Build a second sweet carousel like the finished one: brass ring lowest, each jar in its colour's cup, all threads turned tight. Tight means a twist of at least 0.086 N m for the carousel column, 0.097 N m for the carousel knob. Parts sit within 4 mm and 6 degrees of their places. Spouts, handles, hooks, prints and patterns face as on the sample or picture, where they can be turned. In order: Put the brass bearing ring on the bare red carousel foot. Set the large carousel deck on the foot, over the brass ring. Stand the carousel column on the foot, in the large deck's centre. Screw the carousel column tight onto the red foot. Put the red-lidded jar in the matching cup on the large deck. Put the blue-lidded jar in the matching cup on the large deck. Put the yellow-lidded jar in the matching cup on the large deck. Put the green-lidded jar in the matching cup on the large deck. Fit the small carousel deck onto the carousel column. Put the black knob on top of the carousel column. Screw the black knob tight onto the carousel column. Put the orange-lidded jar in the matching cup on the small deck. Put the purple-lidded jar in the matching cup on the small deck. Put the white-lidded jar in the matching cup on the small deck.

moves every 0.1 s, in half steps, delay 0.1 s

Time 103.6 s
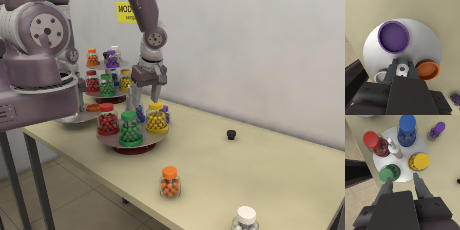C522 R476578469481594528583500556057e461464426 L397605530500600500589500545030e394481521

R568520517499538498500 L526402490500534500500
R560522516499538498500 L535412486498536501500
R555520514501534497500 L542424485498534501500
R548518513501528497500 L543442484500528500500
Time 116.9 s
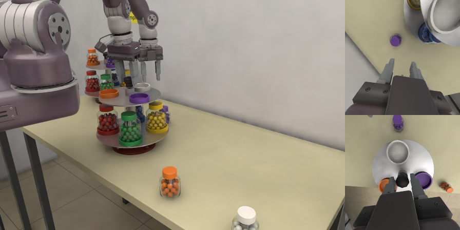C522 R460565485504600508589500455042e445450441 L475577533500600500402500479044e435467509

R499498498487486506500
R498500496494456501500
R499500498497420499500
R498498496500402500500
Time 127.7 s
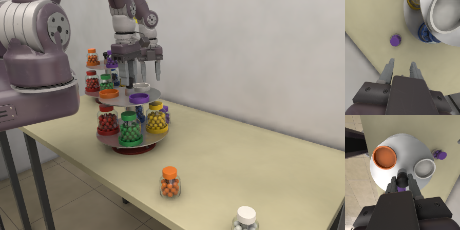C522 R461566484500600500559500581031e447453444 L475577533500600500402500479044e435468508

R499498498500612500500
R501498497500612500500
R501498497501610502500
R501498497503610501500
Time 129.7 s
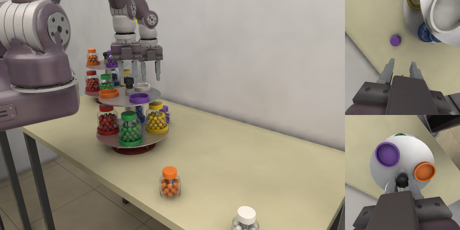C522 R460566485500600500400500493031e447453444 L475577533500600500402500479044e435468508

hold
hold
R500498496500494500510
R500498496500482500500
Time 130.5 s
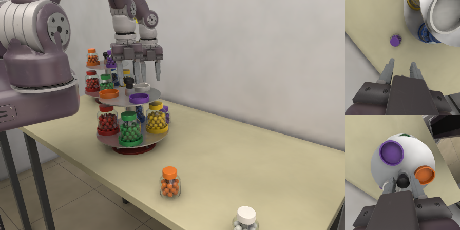C522 R461566484500600500409500459041e447453444 L475577533500600500402500479044e435468508

R499500498499388498500
R499500498499388498500
R498498496500388500500e503496507 Le500504500
R498498496500390500500
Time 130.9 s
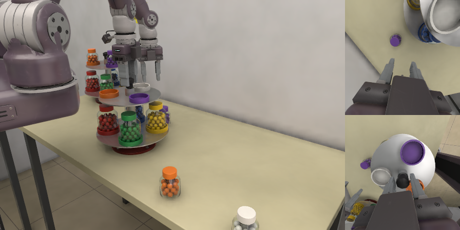C522 R461566484500600500467500406041e447453444 L475577533500600500402500479044e435468508

R499500498500390500500
R499498498499388498500
R499498498499388498500
R496498497500388500500
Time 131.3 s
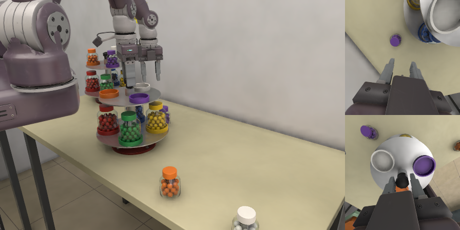C522 R461566484500600500545500411041e447453444 L475577533500600500402500479044e435468508

R498498496500390500500
R499498498500388500500
R499498498499388498500
R499500498499390498500
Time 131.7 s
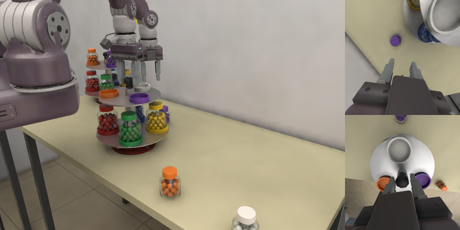C522 R461566484500600500596500472041e447453444 L475577533500600500402500479044e435468508

R499498498500390500500
R499498498500388500500
R499498498502388499500
R498500496501388497500
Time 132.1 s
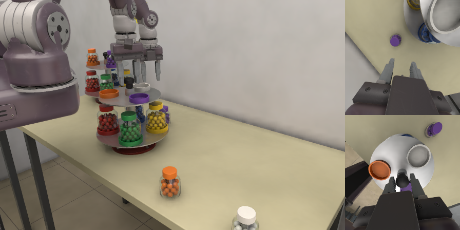C522 R461566485500600500587500550041e447453444 L475577533500600500402500479044e435468508

R498498496499388498500
R499498498499388498500
R499498498500388500500
R499498498500390500500
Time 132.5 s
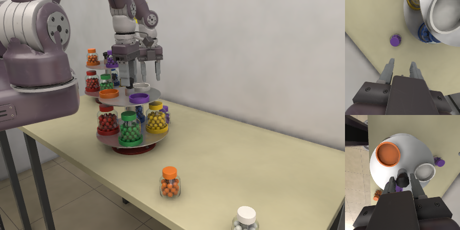C522 R461566484500600500524500597041e447453444 L475577533500600500402500479044e435468508

R499498498500390500500
R499498498502388499500
R498498496502388499500
R498498496499396498500
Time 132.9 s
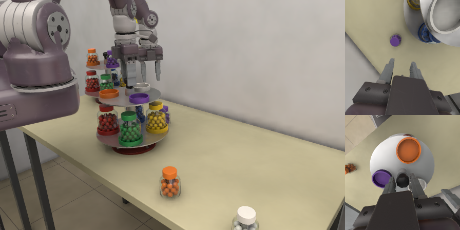C522 R461566485500600500446500584041e447453444 L475577533500600500402500479044e435468508

R498500496499434498500
R499500498500474500500
hold
hold
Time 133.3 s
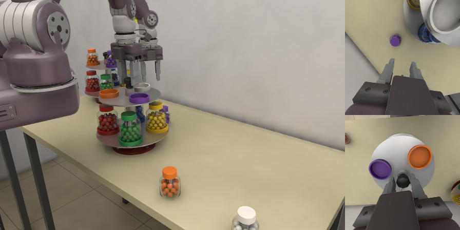C522 R461566484500600500417500556041e447453444 L475577533500600500402500479044e435468508

R499498498500510500484
R499498498500524500500
R499498498500558500500
R500498496503592501500
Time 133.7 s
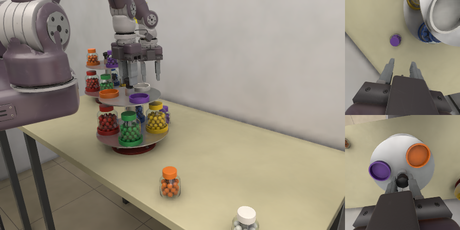C522 R460566485500600499425500566031e447453444 L475577533500600500402500479044e435468508

R500498496503608501500
R500498496501610502493
R500500496501610502504
R500500496501612502500
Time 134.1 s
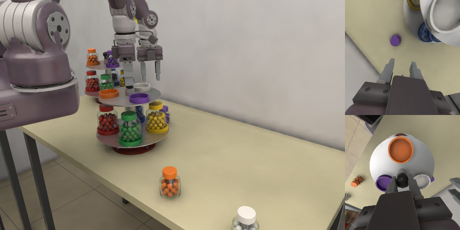C522 R460566485500600500492500600031e447453444 L475577533500600500402500479044e435468508

R500500496501612502500
R501500497501610502500
R501500497500610500500
R500500496500610500500
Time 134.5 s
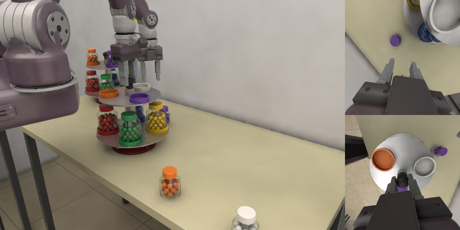C522 R460566485500600500567500574031e447453444 L475577533500600500402500479044e435468508

R500500496501612502500
R501500497501612502500
R501500497500610500500
R501500497500610500500
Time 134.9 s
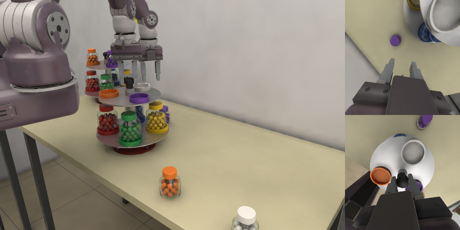C522 R460566485500600500600500503031e447453444 L475577533500600500402500479044e435468508

R501500497501610502500
R501500497501612502500
R501500497501612502500
R501500497503612501500
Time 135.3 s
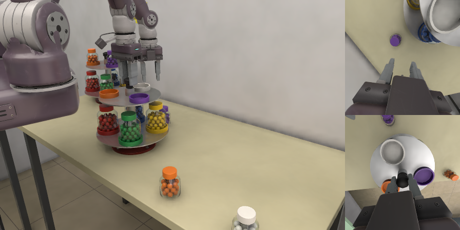C522 R460566485500600499572499430031e447453444 L475577533500600500402500479044e435468508

R501500497503610501500
R501500497503610501500
R501500497503612501500
R501500497503612501500
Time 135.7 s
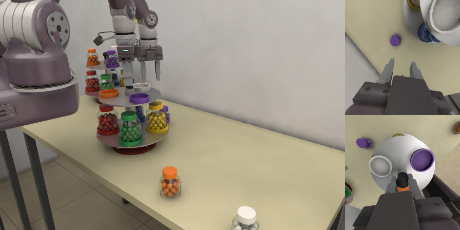C522 R460566485500600499499499400031e447453444 L475577533500600500402500479044e435468508

R501500497503610501500
R501500497502610499500
R500500496502612499500
R500500496502612499500
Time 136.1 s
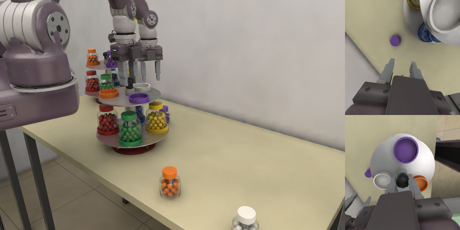C522 R460566485500600499429499430032e447454444 L475577533500600500402500479044e435468508

R501500497501616502500
R499500498501610502500
R500500500500572500500
hold
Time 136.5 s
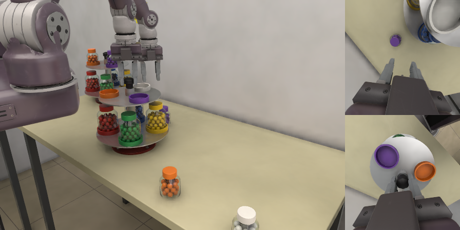C522 R460566484499600500400499497032e447453444 L475577533500600500402500479044e435468508

R500498500500508500500
hold
R500498500502504499528 L501496497500500500515
L502492495500498500500
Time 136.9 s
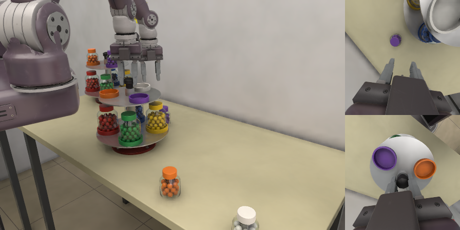C522 R460566484499600500400499503031e447453444 L475577533500600500402500479044e435468508

R499496498 L506488493500496500500
R498482496 L507494490497486499500
R498466496 L508504489495476498500
R499458498 L508512489492470497500
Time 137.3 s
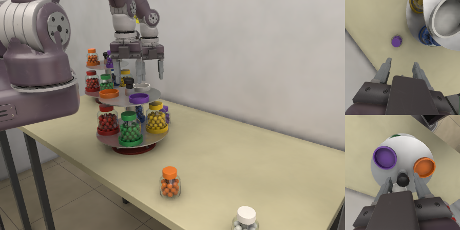C522 R461564484500600500400500504059e447453443 L476576532500600498404500472059e435467508

R499462498500492500500 L508516489491466495500
R499476498499454498500 L508518489491464495500
R499490498499412498500 L511516490491462495500
R499498498500390500500 L509516491490462493500
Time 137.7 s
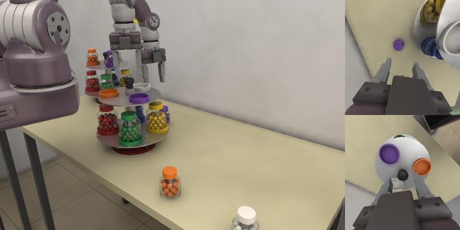C522 R461558484500600500402500482059e445449439 L479580530504600493414500449059e436470509

R499500498500386500500 L509516491492464493500
R499500498499386498500 L509516491492464493500
R498498496499386498500 L509516491492464493500
R498498496500386500500 L510516493494464492500
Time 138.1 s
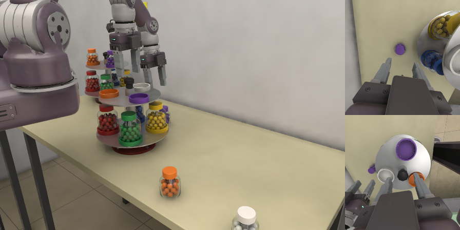C522 R461558484500600500446500416059e445449439 L481584529511599489431500428059e436473511

R499498498500386500500 L510516493494464492500
R499500498499386498500 L508516494494462492500
R499500498499386498500 L508516494496462491500
R499498498500386500500 L508516494496464491500
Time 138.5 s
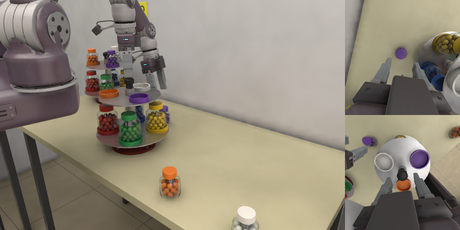C522 R461558484500600500526500403059e445449439 L483588528520597489453500412059e437475511

R498498496500386500500 L509516496497464488500
R498498496499386498500 L507518497497464488500
R498498496499392498500 L507516497498464490500
R500494487502428499500 L505514497498468492500
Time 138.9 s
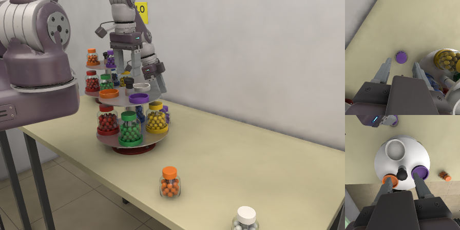C522 R461558484500600500588500453059e445449439 L485592527529595493478500402059e437477511

R502492471504468498500 L504514498498474492500
R502496446505486497500 L501516497499482494500
R505504425508486498500 L498518496
R505512407508482498500e503476450 L498512496
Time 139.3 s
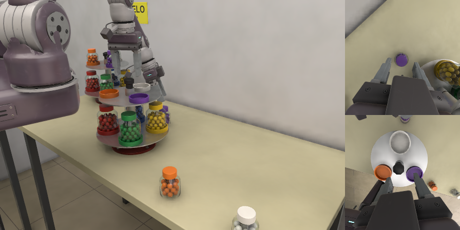C522 R461557477501600503598500478059e445447434 L486595527534594498495500400059e436480510

R509518396508478498500e507480448
R512520393510478498500e508486446 L499500498
R518522392510478498500e511494444
R525522393508478498500
